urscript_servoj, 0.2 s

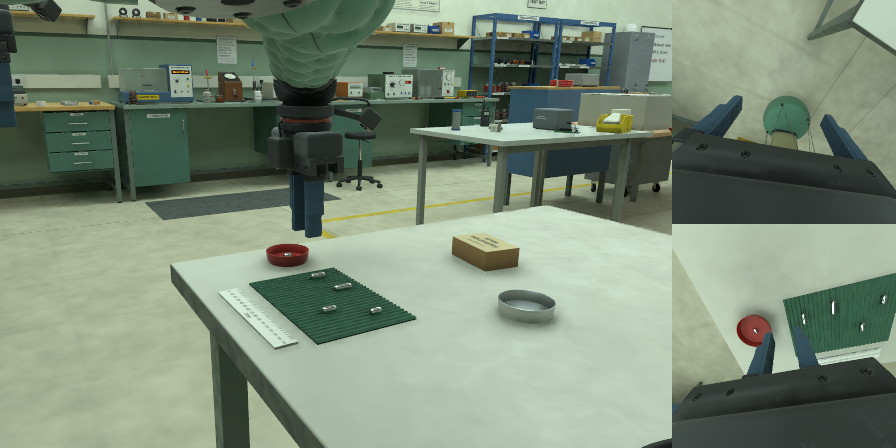R joints 95 29 -99 83 -86 84 -115, 900 -96 66, 0 0 -100, -20 -98 0, 28. L joints 95 51 -81 125 99 -99 75, 617 176 202, 0 0 -100, 0 -100 0, 110. Torso joints 609. Camera 473 -636 250, 64 72 -26, 75 -66 1
servoj([1.6503, 0.5058, -1.7247, 1.4416, -1.4953, 1.4590, -2.0139]) # right
rq_move(191) # right
servoj([1.6511, 0.8875, -1.4116, 2.1741, 1.7303, -1.7226, 1.3028]) # left
rq_move(0) # left
set_torso([0.609])

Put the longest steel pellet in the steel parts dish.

servoj([1.6561, 0.5785, -1.7374, 1.4791, -1.4953, 1.4538, -2.0503]) # right
servoj([1.6466, 0.8896, -1.4142, 2.1748, 1.7251, -1.7191, 1.3006]) # left
set_torso([0.613])
